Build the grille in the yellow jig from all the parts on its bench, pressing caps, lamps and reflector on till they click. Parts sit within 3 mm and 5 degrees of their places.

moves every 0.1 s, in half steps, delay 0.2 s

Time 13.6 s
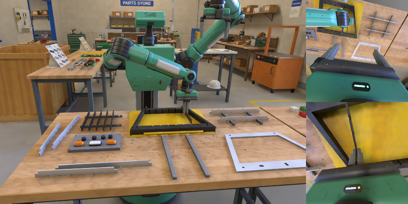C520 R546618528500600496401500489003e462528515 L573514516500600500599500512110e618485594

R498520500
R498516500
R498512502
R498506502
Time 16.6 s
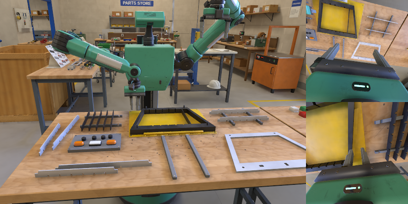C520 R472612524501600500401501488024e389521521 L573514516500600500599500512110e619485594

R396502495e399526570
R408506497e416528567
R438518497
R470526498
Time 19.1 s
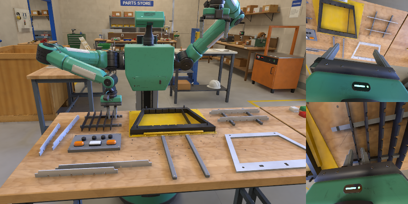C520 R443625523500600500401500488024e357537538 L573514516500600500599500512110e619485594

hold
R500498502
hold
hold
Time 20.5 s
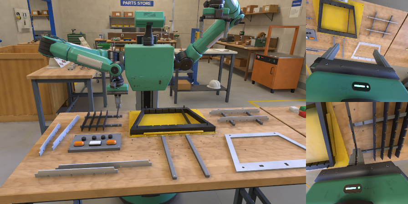C520 R455609523500600500401500488003e367527533 L573514516500600500599500512110e618485594

R604500507e611488447
R602498507498500498500
R602498507
R602498507498500500500
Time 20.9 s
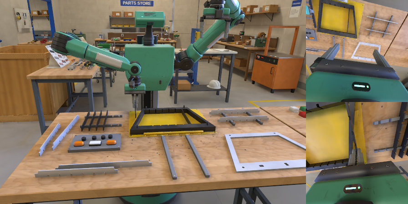C520 R478608524500600499401500489003e391522519 L573515516500600500599500512110e619485594

R602500507e608498477
R604498507496500497500e607498485
R604498507e604504491
R602498507e600510494
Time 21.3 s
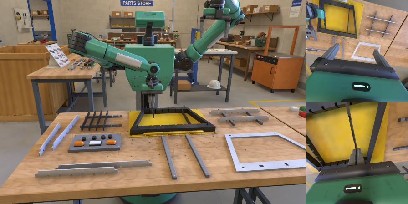C520 R501608525499600498401499489003e416521512 L573514516500600500599500512110e618485594

R600500506e597512500
R592504505
R580510505498498500500
R552522503
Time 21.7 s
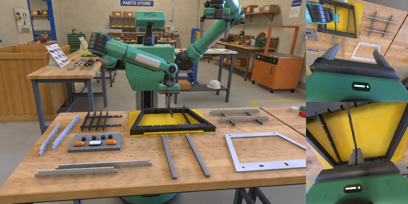C520 R524608526500600497401500489003e439522511 L573514516500600500599500512110e618485594

R524532501498500498500
R504522501
hold
hold
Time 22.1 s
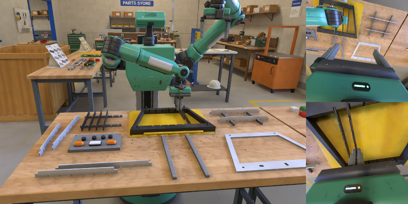C520 R537613526500600496401500488003e451527512 L573515516500600500599500512110e618485594

hold
hold
hold
hold
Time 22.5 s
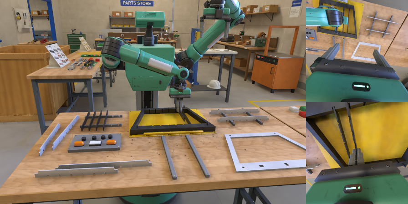C520 R537614526501600496401500488003e451527512 L573514516500600500599500512110e618485594

R496498501
hold
hold
hold
R497506504
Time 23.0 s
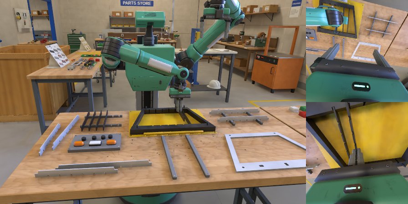C520 R536614526501600496401500488003e451527512 L573514516500600500599500512110e618485594

R497512504
R497514504
R498512502
R497508504
R497504506
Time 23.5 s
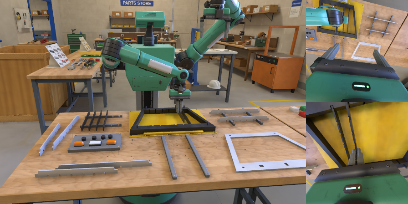C520 R536617526501600496401500488003e452529511 L573514516500600500599500512110e618485594

R497504504504500501500
R497510504508500501500
R498516502
R498520502
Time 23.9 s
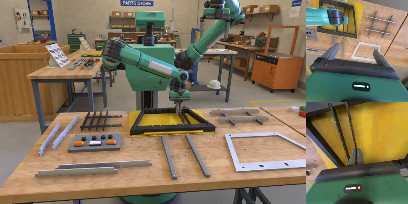C520 R536618527500600497401500488003e452530511 L573514516500600500599500512110e618485594

R500516502
R500512502
R498508502
hold
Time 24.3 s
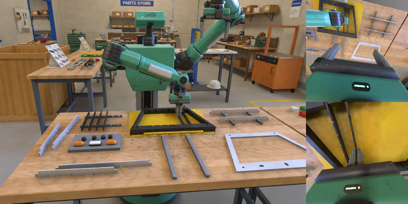C520 R536622527500600500401500488003e452533510 L573514516500600500599500512110e618485594

hold
R498498502500500500521
hold
hold
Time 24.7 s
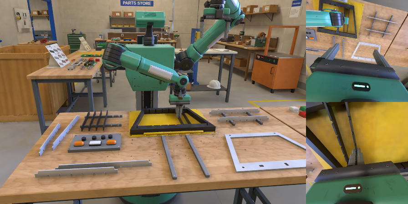C520 R536624527500600500401500488003e453534510 L573514516500600500599500512110e618485594

hold
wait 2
R496474501
R492450501
R470442500e465462503
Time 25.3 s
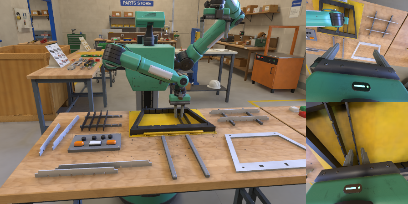C520 R536624527500600500401500488024e453534510 L573514516500600500599500512110e618485594

R441448500
R413466498
R398488495
R390498494e399490500
